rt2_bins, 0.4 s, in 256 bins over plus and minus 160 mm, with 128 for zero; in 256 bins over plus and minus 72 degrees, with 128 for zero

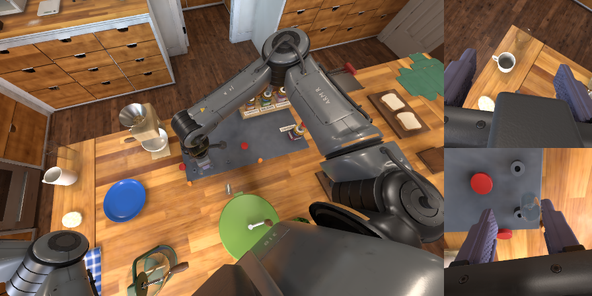R 399 -90 1059, 0 -1 -100, -96 26 0, 52. L 686 472 1423, 71 0 -70, 0 -100 0, 94. Base. Head -39 69. Camera 203 -35 1689, 28 -23 -93, -63 -77 0

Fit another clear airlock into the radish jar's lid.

0 123 152 112 128 128 129 113 128 128 128 128 128 128 0 128 128 128 128 128
